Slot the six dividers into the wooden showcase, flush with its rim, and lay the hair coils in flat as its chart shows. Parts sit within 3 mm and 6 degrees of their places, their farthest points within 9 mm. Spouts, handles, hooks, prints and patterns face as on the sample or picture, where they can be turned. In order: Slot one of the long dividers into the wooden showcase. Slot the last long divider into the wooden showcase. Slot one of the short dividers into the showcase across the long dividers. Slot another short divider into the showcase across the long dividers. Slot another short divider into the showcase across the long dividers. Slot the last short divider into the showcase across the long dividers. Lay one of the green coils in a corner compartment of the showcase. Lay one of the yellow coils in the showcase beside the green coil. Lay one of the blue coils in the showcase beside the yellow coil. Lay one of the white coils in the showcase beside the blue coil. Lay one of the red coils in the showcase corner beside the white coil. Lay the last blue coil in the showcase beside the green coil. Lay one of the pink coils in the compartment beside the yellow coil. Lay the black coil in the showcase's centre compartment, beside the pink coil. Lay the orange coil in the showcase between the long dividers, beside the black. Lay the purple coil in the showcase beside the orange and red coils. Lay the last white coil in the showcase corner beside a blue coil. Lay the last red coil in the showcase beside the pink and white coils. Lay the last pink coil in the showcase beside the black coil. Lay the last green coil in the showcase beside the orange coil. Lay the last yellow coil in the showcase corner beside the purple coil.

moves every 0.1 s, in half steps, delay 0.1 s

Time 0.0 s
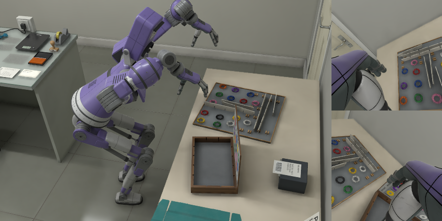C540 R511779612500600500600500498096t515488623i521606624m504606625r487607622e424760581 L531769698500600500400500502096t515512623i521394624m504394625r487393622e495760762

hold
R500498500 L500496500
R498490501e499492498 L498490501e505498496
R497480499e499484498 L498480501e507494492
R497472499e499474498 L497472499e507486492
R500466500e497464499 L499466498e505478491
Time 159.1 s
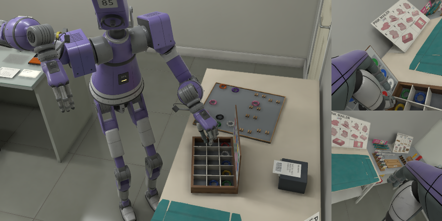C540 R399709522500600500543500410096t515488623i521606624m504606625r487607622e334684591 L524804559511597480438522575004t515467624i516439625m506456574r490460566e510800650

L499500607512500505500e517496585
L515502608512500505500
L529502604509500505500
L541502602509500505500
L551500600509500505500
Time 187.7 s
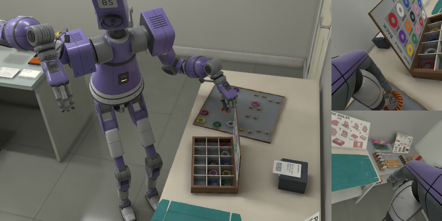C540 R399709522500600500543500410096t515488623i521606624m504606625r487607622e334684591 L553821626507599489437512576000t515463624i516444625m507456568r490459561e488800701

L440500405488500495500e474524455
L448500398488500493500e489518459
L458502396488500493500e506514462
L467504391486500494500e516512456
L476510392486500494500e518512451
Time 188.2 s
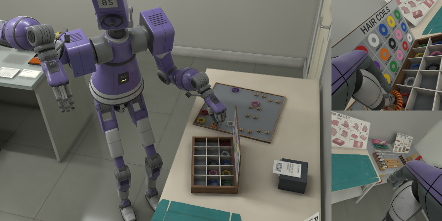C540 R399709522500600500543500410096t515488623i521606624m504606625r487607622e334684591 L539821599512597479437524574000t515463624i516444625m507456568r490459561e483806689

L480528401487500491500e515510457
L481548411487500491500e510508466
L489558445488500495500e503502488
L494558474491500495500e491500500
L499538494
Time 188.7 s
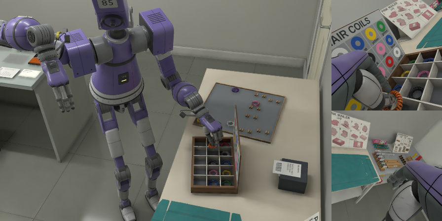C540 R399709522500600500543500410096t515488623i521606624m504606625r487607622e334684591 L534831577518593469439536571000t515463624i516444625m507456568r490459561e486808679

hold
hold
hold
L501514502
L501526502
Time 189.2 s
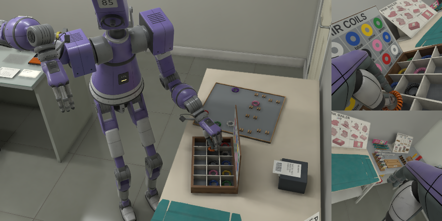C540 R399709522500600500543500410096t515488623i521606624m504606625r487607622e334684591 L534834577519593468440537570000t515463624i516444625m507456568r490459561e485808680

L500534500e503498505
L500532500e513496509
L501526502e511498508
L500520500
L500510500
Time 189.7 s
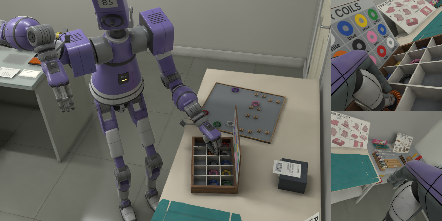C540 R399710522500600500543500410096t515488623i521606624m504606625r487607622e334684591 L534842577519593468439537571000t515463624i516444625m507456568r490459561e486808681

L500506500
Lt500499500i500501500m500500501r500500501
Lt500501500i500498500m500501503r500501503
Lt500503500i500496500m500501504r500501505
Lm500501504
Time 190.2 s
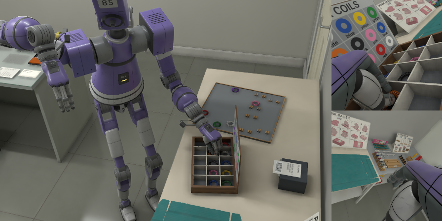C540 R399709522500600500543500410096t515488623i521606624m504606625r487607622e334684591 L534844577519593468440537571000t515464624i516443625m507457570r490460563e485808681

Lm500500502
Lm499499502
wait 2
L500480500t500500501
L500456500
L502428504503500501500
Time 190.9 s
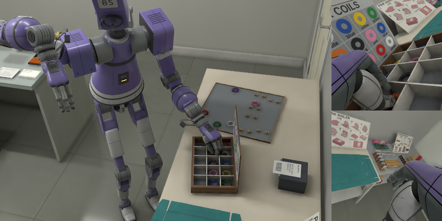C540 R399709522500600500543500410096t515488623i521606624m504606625r487607622e334684591 L534842577519593468440537570004t515467624i516440625m506456574r490460566e486808681

L503408505506500504500
L504392509507500505500
L506392513510502506500t500501500i499499500
L513398531510502506500
L519414553512500505500
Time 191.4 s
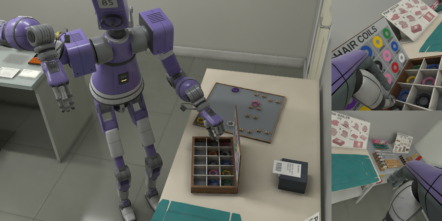C540 R399709522500600500543500410096t515488623i521606624m504606625r487607622e334684591 L535818579516595472439532572004t515467625i516439625m506456574r490460566e495806679

L527436578512500505500
L532462593511500508500
L536484600511500508500
L538494606510500506500
L537500607512500505500
